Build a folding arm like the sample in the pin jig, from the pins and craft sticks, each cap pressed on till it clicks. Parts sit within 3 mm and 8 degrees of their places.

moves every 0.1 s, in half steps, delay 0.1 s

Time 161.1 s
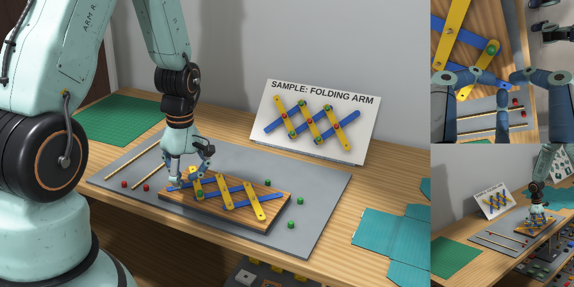C528 R476635462500600500404500472021t500481633i516510632m484509632e461494428

R407508541501486502500
R409510539500486500500
R410512538501486502500
R419516533500488503500
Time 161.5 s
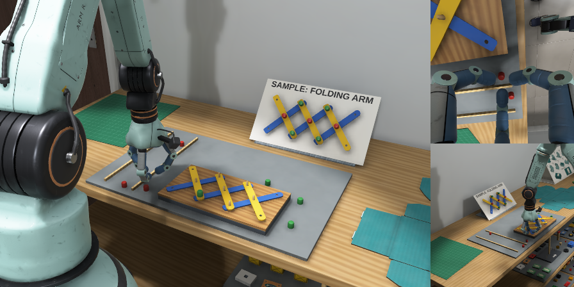C528 R456636471501600500408501462021t500481633i516510632m484509632e450495434

R433518528500490503500
R455518518501494502500
R475516510
R488510504
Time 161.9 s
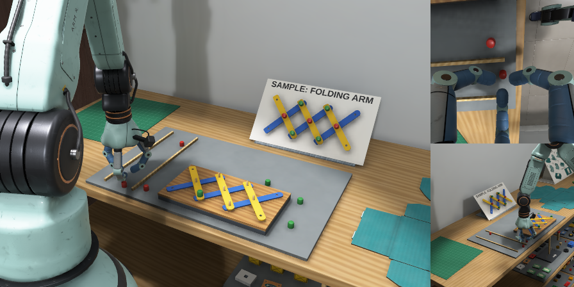C528 R441640477500600500411500455021t500481633i516510632m484509632e443499440

R496504501500498500500
R500500500
hold
R500502500
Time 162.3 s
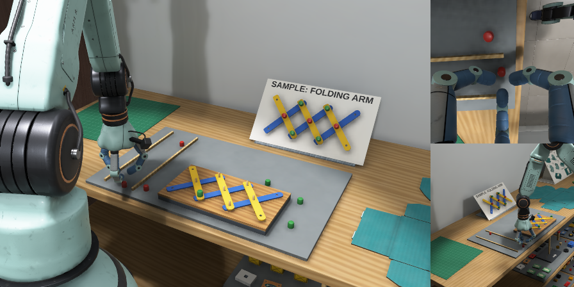C528 R440641477500600500411500454021t500481633i516510632m484509632e442500441

R500516500
R500528503
R500528503
R500526500
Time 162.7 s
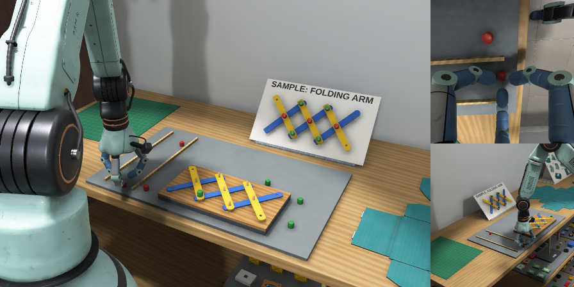C528 R439645478500600500411500454021t500481633i516510632m484509632e442502443

R500518500
R500510500
R500504500
R500502500
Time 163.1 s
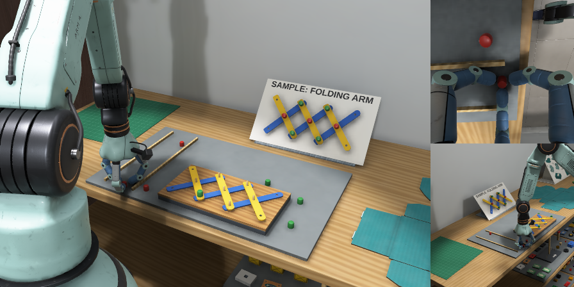C528 R439648478500600500411500454021t500481633i516510632m484509632e442505446

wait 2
Rt500505500i496498500m504498500
hold
Rt500505500i496498500m504498500
Rt500504500i496497500m504497500
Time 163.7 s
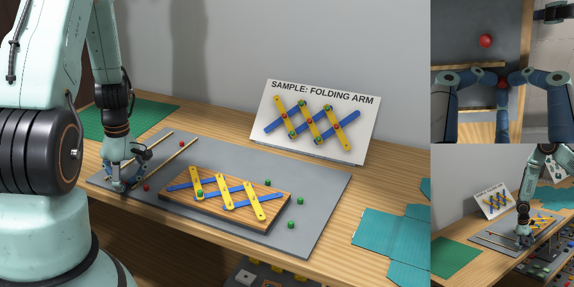C528 R439649478500600500411500454015t500485633i514508632m486508632e442505446

Rt500504500i496497500m504497500
Rt500500499i499499499m501499499
Rt500502497i496498496m504498496
Rt500505496i494497495m507496494
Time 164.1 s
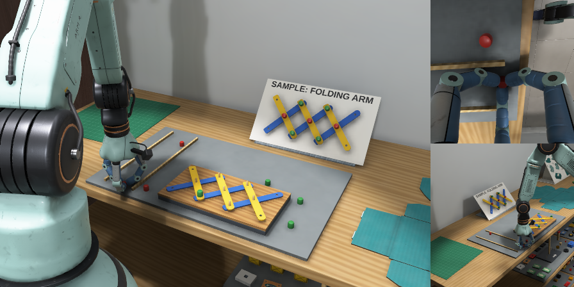C528 R439648478500600500411500454010t500487633i512507633m488507633e442505446

R500496500t500506496i493496495m508496494
R500488500t500505497m507496495
R504480499
R512472498
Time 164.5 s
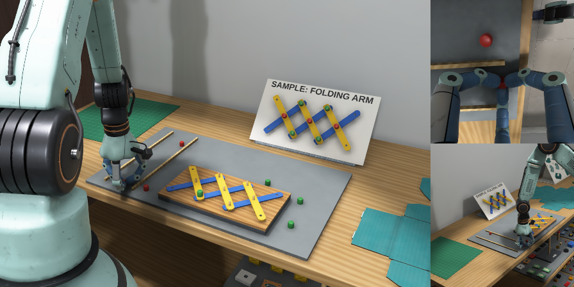C528 R439647478500600500411500454009t500488632i511506631m489507632e442504445

R532468495i494497496
R563466493
R587470490
R600476487
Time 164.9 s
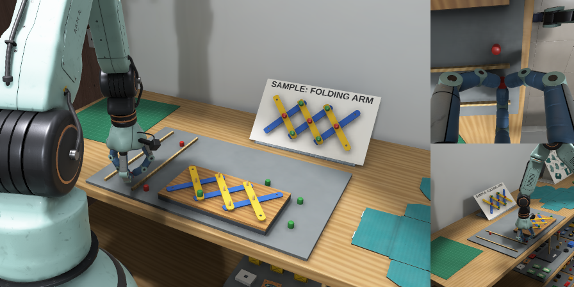C528 R447641477500600500411500454009t500488632i511506631m489507632e446499440

R604480486
R604486486
R600490487
R587496487
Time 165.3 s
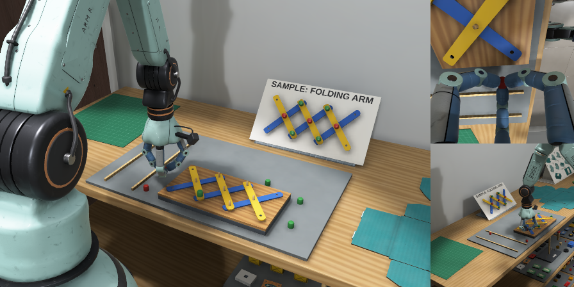C528 R469636474500600500411500454009t500488632i511506631m489507632e457497434

R567504491
R545510495
R522510498
R507506499
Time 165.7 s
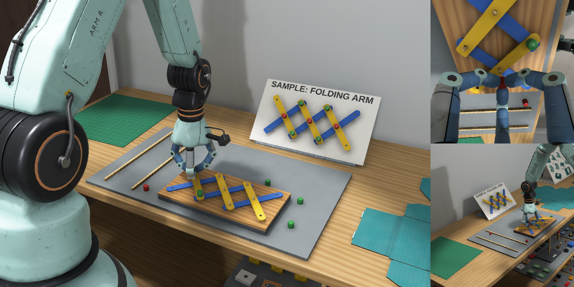C528 R485637471500600500411500454009t500488632i511506631m489507632e465499433

hold
hold
R500502500
R501506502
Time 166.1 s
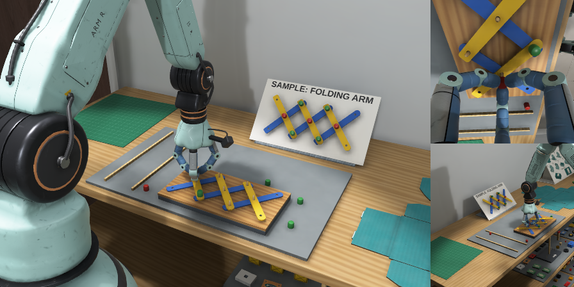C528 R486637471500600500411500454009t500488632i511506631m489507632e466500433

R501510502
R500512500
R499512498
R500512500
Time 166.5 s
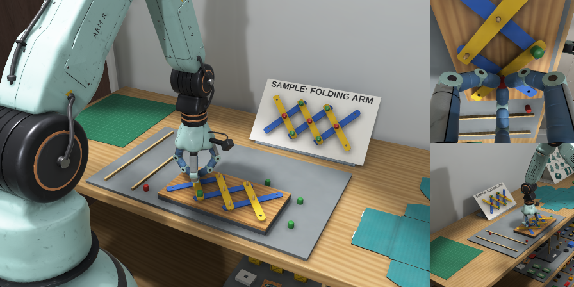C528 R486640471500600500411500454009t500488632i511506631m489507632e466501434

R500510500
R500506500
hold
hold
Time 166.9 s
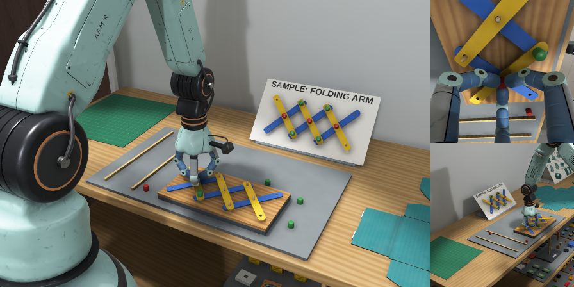C528 R486641471500600500411500454009t500488632i511506631m489507632e467502436

Ri493498496m506495495
hold
Rt500507495i490496493m510493492
Rt500515489i481489483m520488482
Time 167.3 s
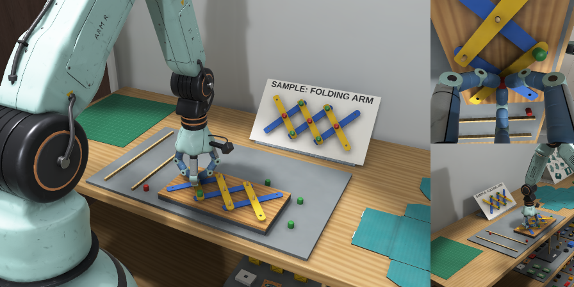C528 R486641471500600500411500454009t500488632i510507631m489506632e467502436

R500504500t500523480i473484469m529484467
R500508500t500524478i472483466m530483464
R500514500
R500522500
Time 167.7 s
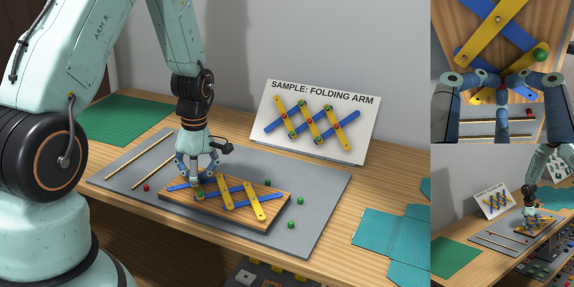C528 R486642472500600500411500454008t500489632i510507631m488506631e467502436

R500528497
hold
hold
R500516500
